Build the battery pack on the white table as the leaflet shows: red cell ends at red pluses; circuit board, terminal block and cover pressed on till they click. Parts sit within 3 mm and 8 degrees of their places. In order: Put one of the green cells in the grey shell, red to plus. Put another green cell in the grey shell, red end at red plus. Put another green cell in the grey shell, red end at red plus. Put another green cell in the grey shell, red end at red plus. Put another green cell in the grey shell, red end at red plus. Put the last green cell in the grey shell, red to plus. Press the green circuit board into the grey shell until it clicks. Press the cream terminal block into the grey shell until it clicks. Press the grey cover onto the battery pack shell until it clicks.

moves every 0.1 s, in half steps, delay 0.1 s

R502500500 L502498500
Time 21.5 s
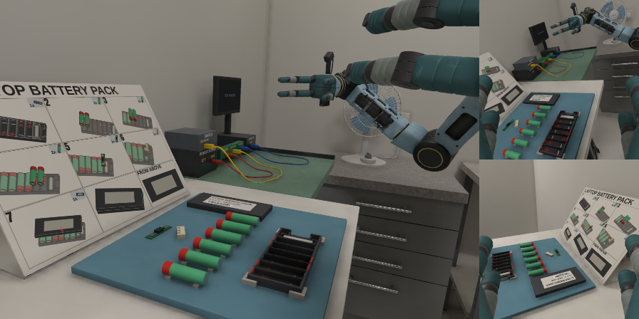C513 R541500462429507430430498571112t519434631i519566631m481566631r481434631e636537467 L538497311498507600596526500112t519566631i519434631m481434631r481566631e606457250

B502501506
B507502520
L502500500 B513504539
B519505554
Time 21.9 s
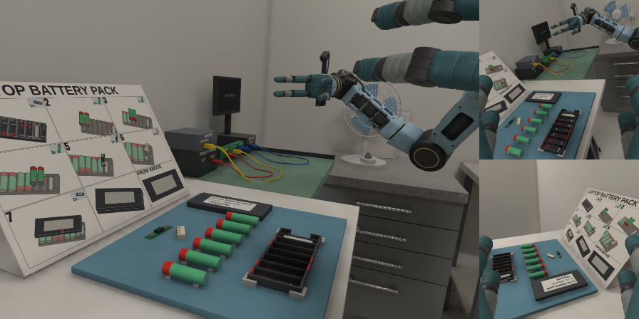C513 R537500459431507428428498569112t519434631i519566631m481566631r481434631e632537467 L539496308494507600596527503112t519566631i519434631m481434631r481566631e608457249

B522507562
B522507562
R502498500 B518506554
B513504540
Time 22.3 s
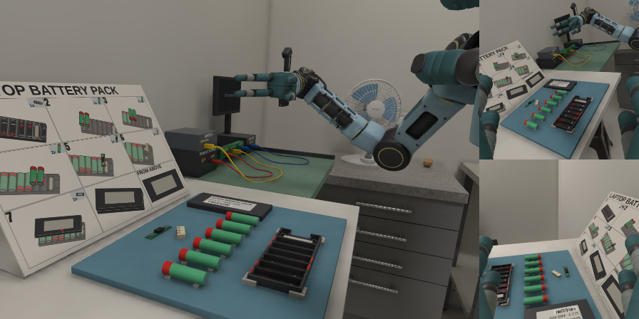C513 R511501439445507417417498555112t519434631i519566631m481566631r481434631e607537464 L540497291477507597594526520112t519566631i519434631m481434631r481566631e618457246

B507502520
hold
hold
hold
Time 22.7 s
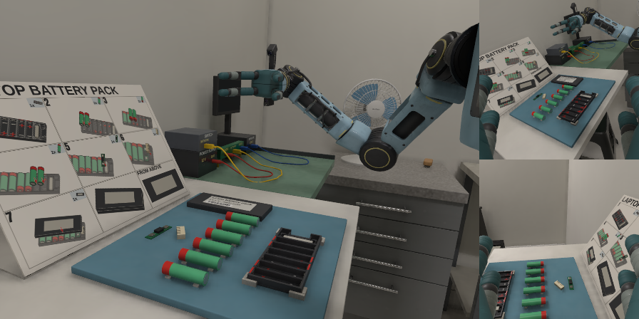C513 R506500433449507414414498551112t519434631i519566631m481566631r481434631e596537462 L542496286472507596593526525112t519566631i519434631m481434631r481566631e624456245

hold
hold
hold
hold
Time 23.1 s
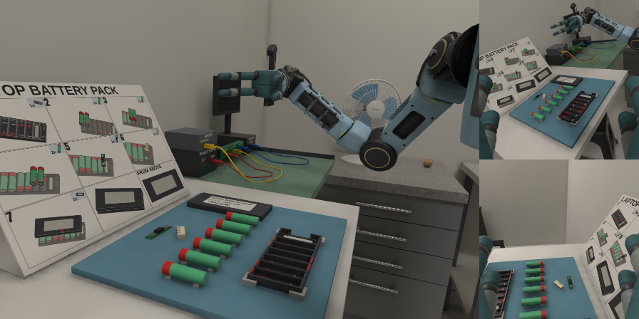C513 R505500433449507414414498551112t519434631i519566631m481566631r481434631e596537462 L541497286472507596593526525112t519566631i519434631m481434631r481566631e623457245

R498510480504500498500t500503500i500497500m500497500r500503500
R491520459510498495500t500512500i500488500m500488500r500512500
R483530436515498491500
R480534424519496490500t500511500i500489500m500489500r500511500
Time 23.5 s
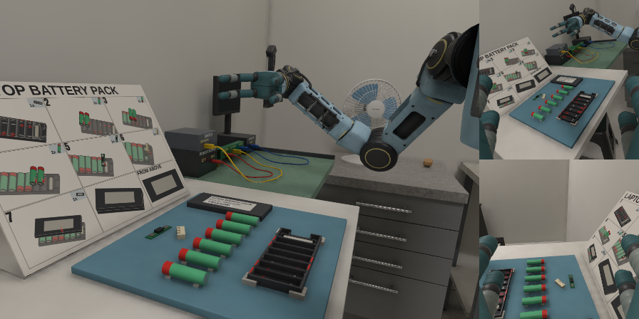C513 R505502429449511414414498551102t519441632i519559632m481559632r481441632e596537462 L542496287472507596593526525112t519566631i519434631m481434631r481566631e623457245

R479538414521496490500t500503501i500496501m500496501r500504501
R479538408521496490500t500514501i500478501m500478501r500522501
R478538404523496488500t500503500i500496500m500496500r500504500
R476538398523496488500t500515499i500478499m500478499r500522499e455492486
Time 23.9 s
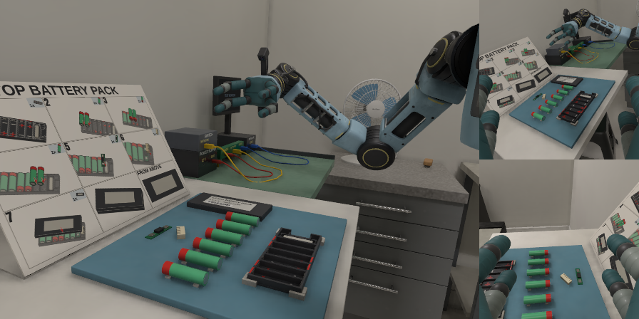C513 R501509415452523415413498548076t519453633i519545633m481545633r481455633e593536462 L541496286472507596593526525112t519566631i519434631m481434631r481566631e623457245

R473538393525496486500t500495498i500507498m500507498r500493498e445490479
R473540389525496486500t500495499e440490471
R471542389527496486500e435486467
R471544387527496486500e431486458
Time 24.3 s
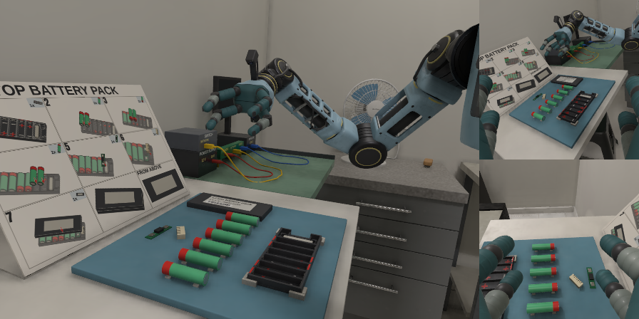C513 R496516398457538418411498546078t519452631i519546632m481546632r481454632e585535459 L541496286472507596593526525112t519566631i519434631m481434631r481566631e623457245

R471548387527496486500e430484450
R473550387527498486500e432484442
R473554389527498486500
R473558391527496488500
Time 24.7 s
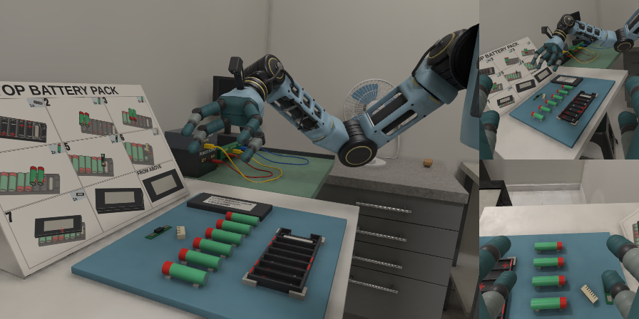C513 R491524380463553424410499543083t519450631i519549631m481549631r481451631e574532451 L541496286472507596593526525112t519566631i519434631m481434631r481566631e623457245

R474562396525496488500
R476566400523496488500
R478568406523498490500
R479566412521498490500e462480421
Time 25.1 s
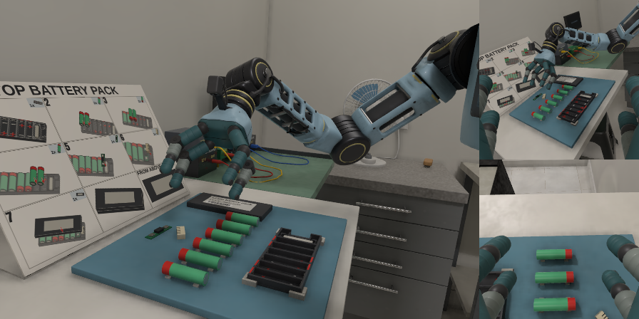C513 R487535363469566431409500541083t519450631i519549631m481549631r481450631e564529441 L541497286472507596593526525112t519566631i519434631m481434631r481566631e623457245

R480564420521498492500
R484556430517498491500
R490540453512498495500
hold
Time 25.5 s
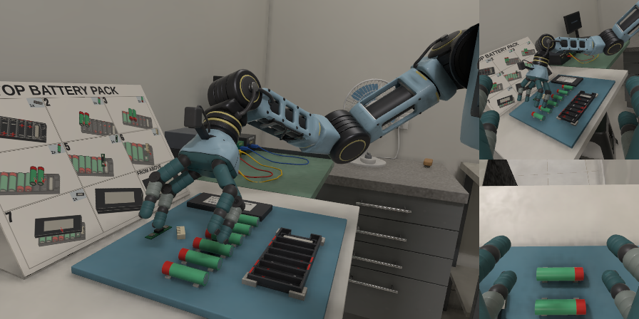C513 R483545350474575439408500539083t519450631i519549631m481549631r481450631e558525428 L541497286472507596593526525112t519566631i519434631m481434631r481566631e623456245

R501506492
hold
hold
hold
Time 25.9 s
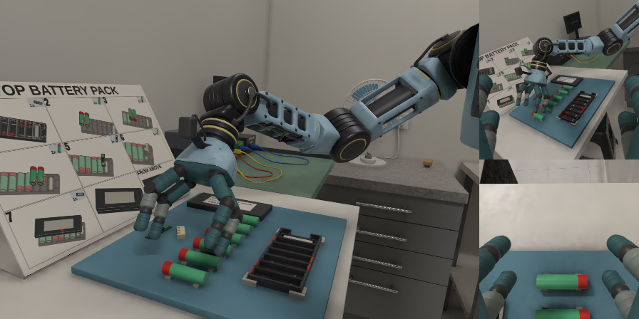C513 R483547348475576440408500539083t519450631i519549631m481549631r481450631e557524425 L541496286472507596593526525112t519566631i519434631m481434631r481566631e624456245

hold
hold
R504498504
hold
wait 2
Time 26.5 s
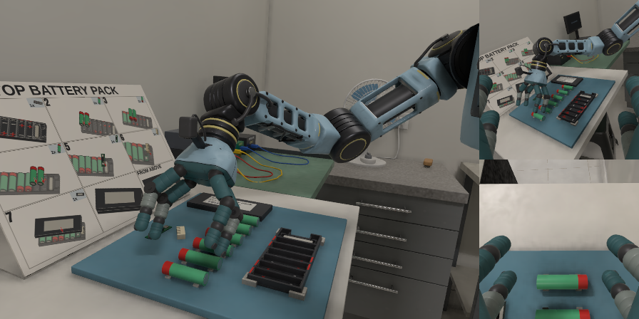C513 R483547348475576440408500539083t519450631i519549631m481549631r481450631e557524425 L541497286472507596593526525112t519566631i519434631m481434631r481566631e623456245

hold
R502520504t500503500i500495500m500495500r500505500
R499542508t500507501i500489501m500489501r500511501
R499556508500502500500t500503500i500495500m500495500r500505500
R499552508t500507500i500490500m500490500r500510500
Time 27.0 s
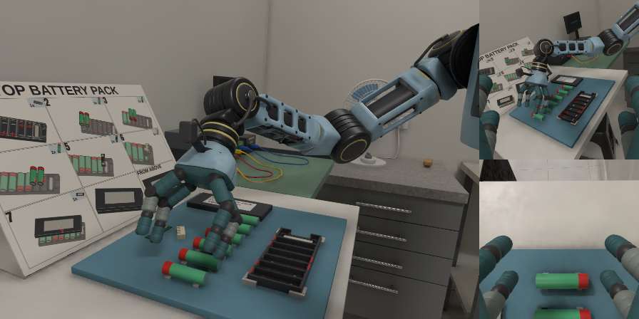C513 R483550348475576440408500539077t519453631i519546631m481546631r481454631e557525426 L541497286472507596593526525112t519566631i519434631m481434631r481566631e623456245

R502538506t500504500i500496500m500496500r500504500
R502524504t500504500i500495500m500495500r500505500
Rt500504500i500497500m500497500r500503500
Rt500504500m500500499r500500499
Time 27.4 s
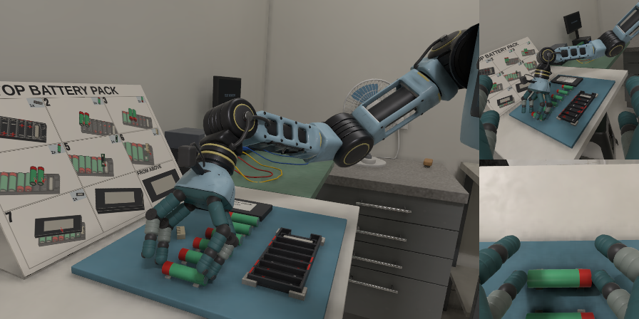C513 R482557349474576440408500540064t519459631i519539631m481539631r481461631e559527426 L541497286472507596593526525112t519566631i519434631m481434631r481566631e623456245

R502500500t500501500i500497500m500496500r500504500
Rt500504499i500491499m500490499r500510499
R502492500t500508499i500485498m500483498r500517498
R502484502t500509499i500485498m500482498r500518498
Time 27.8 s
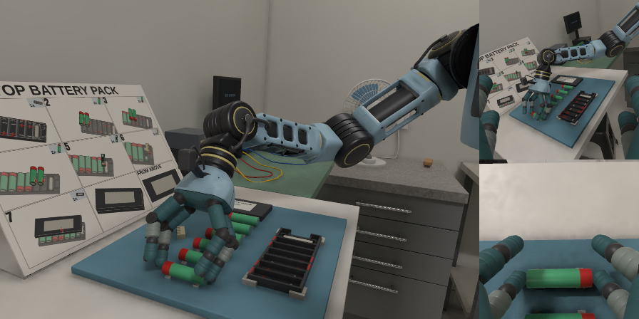C513 R482558349474576440408500540057t519462631i519535631m481539631r481461631e559527426 L541497286472507596593526525112t519566631i519434631m481434631r481566631e623456245

R502472502t500499500i500506500m500498500r500502500
R506462502m500498500e496496500
R530460500i500512501m500497500e505506506
R558462497502500498500m500496500r500504500e515516515
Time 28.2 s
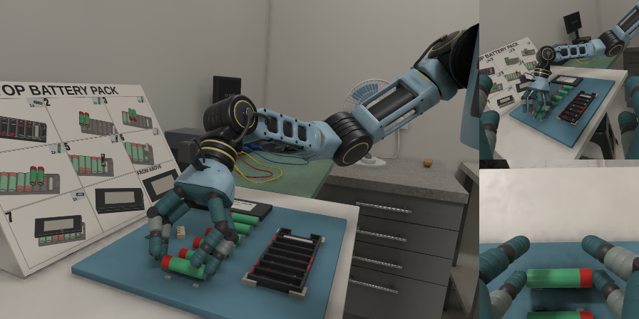C513 R482554349474576440408500540048t519466631i519530631m481539631r481461631e558526426 L541497286472507596593526525112t519566631i519434631m481434631r481566631e623456245

R591472495506500498500m500495500e526528526
R613480493508500497500r500505500e534534529
R621496494508498497500m500494500e540536527
R619506494508498495500r500506500
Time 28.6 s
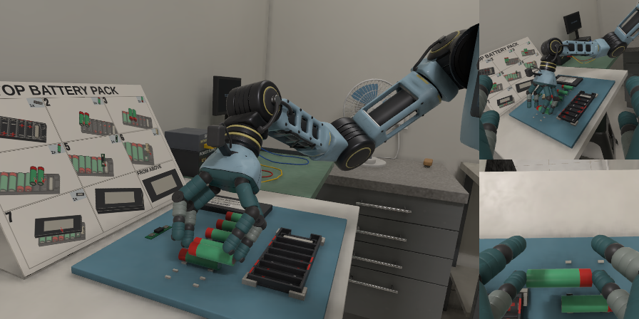C513 R494549348474577442408499540056t519464631i519536631m481539631r481461631e562530430 L541497286473507596593526525112t519566631i519434631m481434631r481566631e623457245

R599518494m500494500
R577524496m500493500r500507500
R548522498502500496500
hold
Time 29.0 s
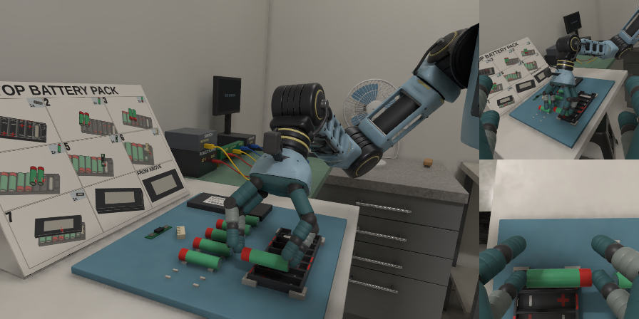C513 R511551347476580445408499540056t519464631i519536631m481539631r481461631e568535434 L542496286473507596593526525112t519566631i519434631m481434631r481566631e623456245

Rm500492499r500508499
hold
Rr500509499
Rm500491499
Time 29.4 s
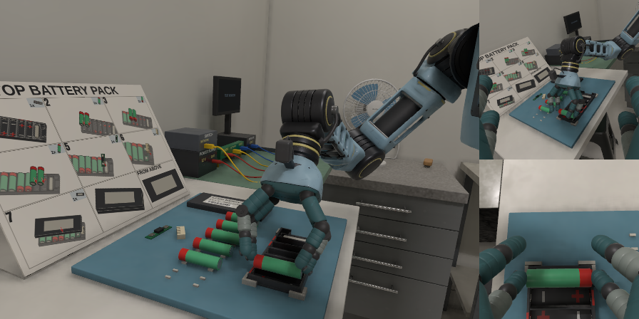C513 R514553347477580445408500540056t519464631i519536631m481538631r481461631e570536434 L541497286472507596593526525112t519566631i519434631m481434631r481566631e623456245

R502502502
R500512504502498500500r500510499
R500518504m500490499
R500520504
R502518502t500489500i500511500m500501500r500499500
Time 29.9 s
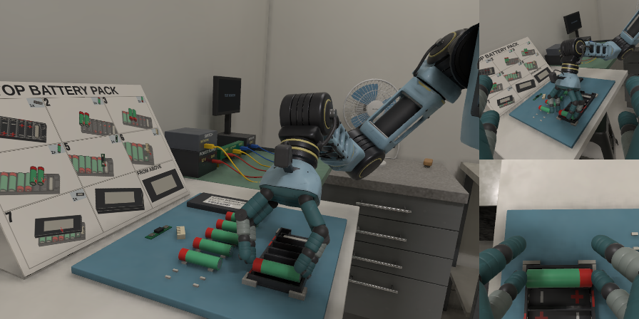C513 R513555347477581446408500539056t519464631i519536631m481538631r481462631e570536434 L541497286472507596593526525112t519566631i519434631m481434631r481566631e623456245

R502514502m500503500r500497500
Rm500504501r500496501
R502504502t500497500m500505501r500496501
R502500502m500506500r500495500
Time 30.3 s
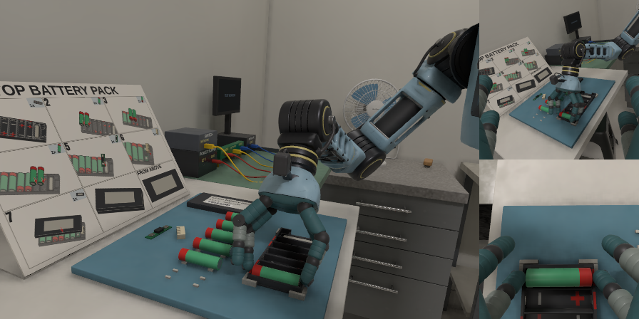C513 R513557347477581446408500539076t519454631i519546631m481541631r481458631e571536435 L541497286472507596593526525112t519566631i519434631m481434631r481566631e623456245

R502494500r500495500
R502484500
R502470500
R491460507t500497500i500504500m500504499r500496499e489492493
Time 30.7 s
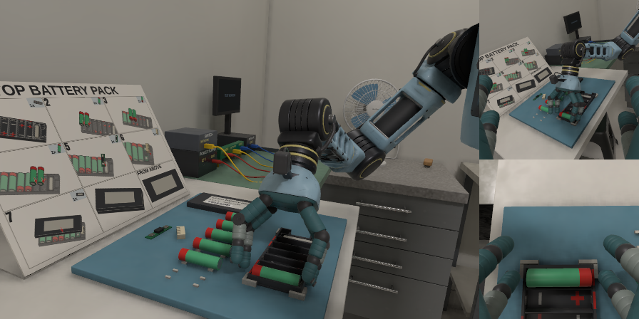C513 R513556347477581446408500539077t519453631i519547631m481546631r481454632e570536435 L541497286472507596593526525112t519566631i519434631m481434631r481566631e623456245

R471456516498500502500
R444460527496500502500i500503500m500503500
R417468537496500504500
R402478544494500503500
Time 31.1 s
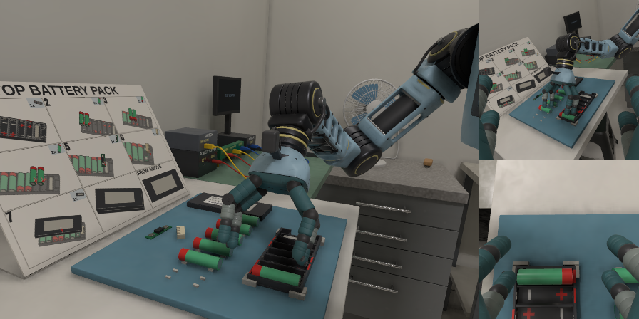C513 R508550350477580445408500539083t519450631i519550631m481550631r481450631e568534434 L542497286472507596593526525112t519566631i519434631m481434631r481566631e623456245

R398488548
R410498543494500503500e472476494
R427506536e481482490
R450510524
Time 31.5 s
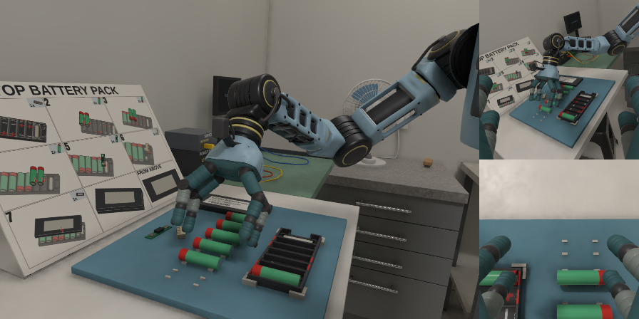C513 R492548356476578443408500539083t519450631i519550631m481550631r481450631e562529434 L541497286472507596593526525112t519566631i519434631m481434631r481566631e623456245

R473506514
hold
hold
hold
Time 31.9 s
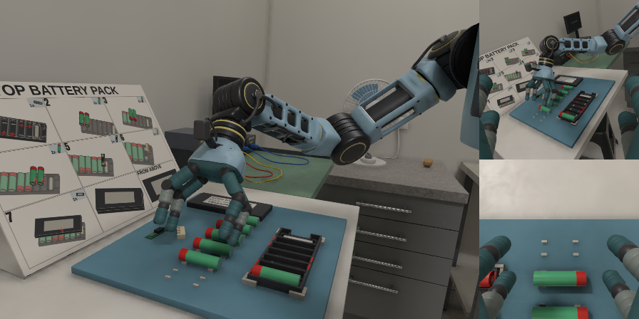C513 R486549358475578442408500539083t519450631i519550631m481550631r481450631e560527433 L541497286472507596593526525112t519566631i519434631m481434631r481566631e623456245

hold
R502518502500502500500t500503500i500496500m500497500r500505500
R502536504t500507501i500490501m500491501r500511501
R502546504t500503500i500496500m500497500r500505500
R502542504498502500500t500507500i500491500m500490500r500510500
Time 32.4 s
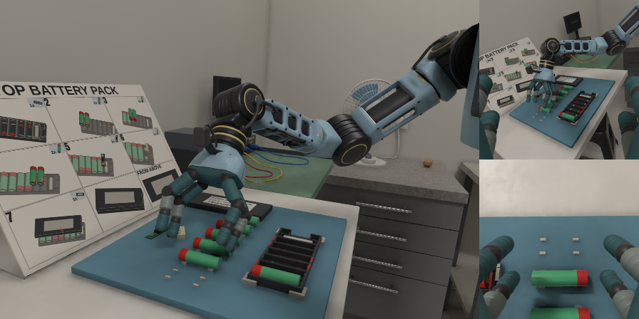C513 R486553359475578442408500539074t519454631i519545631m481546632r481456631e561528433 L541497286472507596593526525112t519566631i519434631m481434631r481566631e623456245

R502532502t500504500i500496500r500505500
R502520502t500505500i500496500m500496500r500505500
R502510502t500505500i500496500m500496500r500501500
Rt500501500i500498500m500498500r500503500
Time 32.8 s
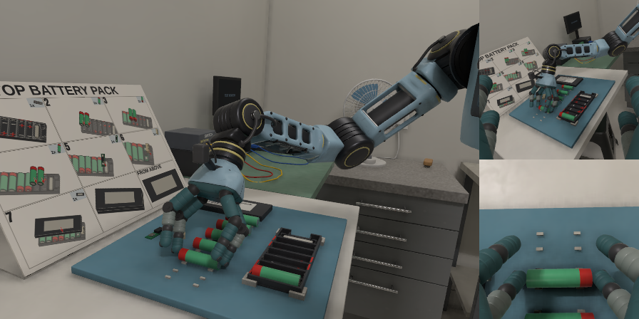C513 R486558359475577442408500540064t519460631i519540631m481540631r481461631e562529433 L541497286472507596593526525112t519566631i519434631m481434631r481566631e623456245

Rt500504499i500492499m500491499r500509499
Rt500508499i500486498m500485498r500516498
R502492500t500510499i500484498m500482498r500519498
R502484500t500499500i500503500m500498500r500502500
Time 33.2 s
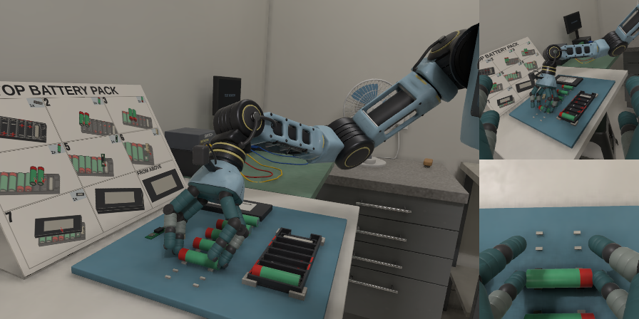C513 R486558359475577442408500540048t519466630i519530630m481538631r481462631e563530433 L541497286472507596593526525112t519566631i519434631m481434631r481566631e623456245

R502472500m500498500
R506462500m500497500r500502500
R528460496502500500500m500496500
R555462490504500498500r500504501e511510509
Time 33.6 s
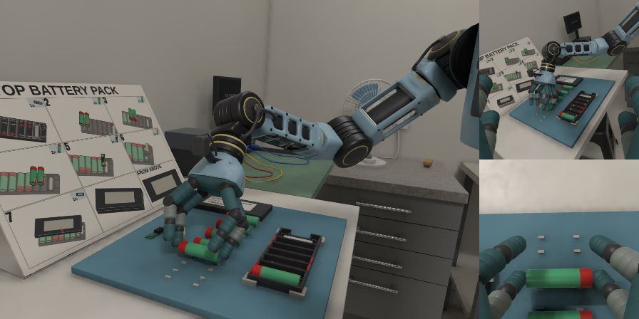C513 R487554359475577442408500540055t519464631i519535631m481539631r481461631e562529434 L541497286472507596593526525112t519566631i519434631m481434631r481566631e623456245

R586472483506500498500m500495499r500505500e523522512
R606482477506500497500e531528513
R614494475506498497500m500494500r500506500e535530513
R610506475506498497500m500494500
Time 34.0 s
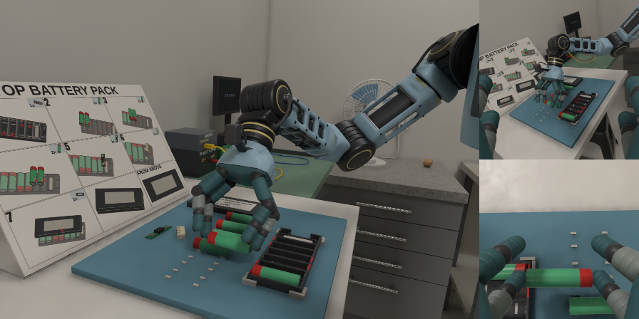C513 R500550356475579445409499541056t519463631i519536631m481539631r481461631e565531436 L541497286473507596593526525112t519566631i519434631m481434631r481566631e623456245

R592518479506498497500r500507499
R571524486m500493500
R545520492
Rm500492500r500508500
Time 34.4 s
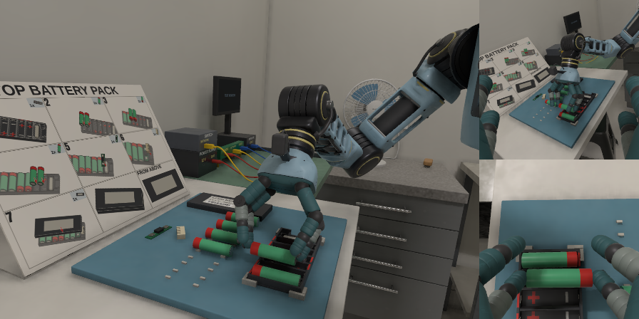C513 R514552353476581447408499540056t519463631i519536631m481539631r481462631e570535438 L541497286473507596593526525112t519566631i519434631m481434631r481566631e623457245

hold
Rm500491499
Rr500509499
hold
R504502502m500491499
R504510502500500498500m500490499r500510499
